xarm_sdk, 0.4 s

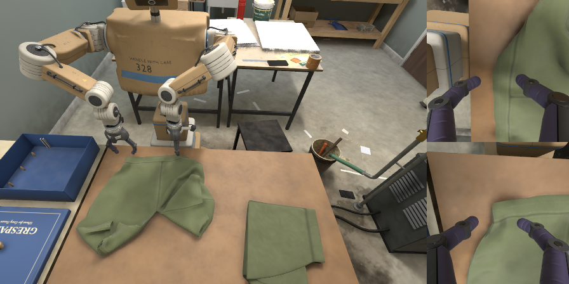R 356 -147 873, 0 0 -100, 0 100 0, 55, tips 0 -36 146, 0 35 147. L 322 87 874, 0 0 -100, 99 14 0, 49, tips 0 34 146, 0 -32 146. Base. Camera 936 232 1630, -66 2 -75, -2 100 4
right.set_servo_cartesian([356.0, -147.2, 872.8, 179.9, -0.1, -179.8])
right.set_gripper_position(369)
right.move_thumb(0.0, -36.0, 146.1)
right.move_index(0.0, 35.4, 146.7)
left.set_servo_cartesian([322.1, 86.7, 873.7, 179.9, -0.2, 98.0])
left.set_gripper_position(333)
left.move_thumb(0.0, 33.7, 146.3)
left.move_index(0.0, -32.3, 146.4)
base.move(0.0, 0.0, 0.0)

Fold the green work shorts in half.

right.set_servo_cartesian([358.0, -146.2, 854.0, 179.8, 0.0, -179.9])
right.set_gripper_position(348)
right.move_thumb(0.0, -35.0, 146.1)
right.move_index(0.0, 34.4, 146.7)
left.set_servo_cartesian([323.0, 80.1, 855.4, 179.9, -0.2, 94.0])
left.set_gripper_position(296)
left.move_thumb(0.0, 32.2, 146.7)
left.move_index(0.0, -31.2, 146.5)
base.move(0.2, 0.2, 0.0)
